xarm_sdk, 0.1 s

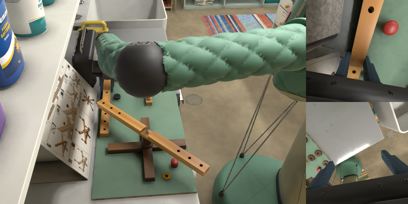R 733 -334 270, 0 0 -100, 0 -100 0, 110. L 800 152 27, 9 3 -100, -94 -32 -10, 29. Camera 399 1017 769, 17 -73 -66, -97 -24 1
right.set_servo_cartesian([732.9, -333.8, 269.8, 180.0, 0.1, 0.0])
right.set_gripper_position(850)
left.set_servo_cartesian([800.5, 151.9, 27.0, -174.3, 0.1, -71.5])
left.set_gripper_position(227)

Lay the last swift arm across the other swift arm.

right.set_servo_cartesian([733.1, -333.7, 269.8, 179.9, 0.1, 0.0])
left.set_servo_cartesian([799.8, 151.8, 35.9, -174.3, 0.1, -71.5])
left.set_gripper_position(1)
